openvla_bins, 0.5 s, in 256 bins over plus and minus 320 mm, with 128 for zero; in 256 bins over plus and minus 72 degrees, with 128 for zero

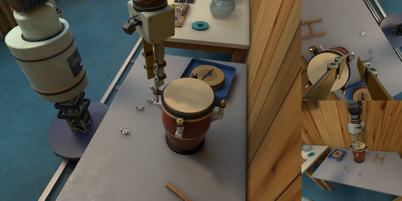R 14 -82 740, 7 69 72, -49 -60 63, 40. Base. Camera 1470, -7 -69 -72

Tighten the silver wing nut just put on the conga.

129 134 133 128 125 125 58 128 128 128
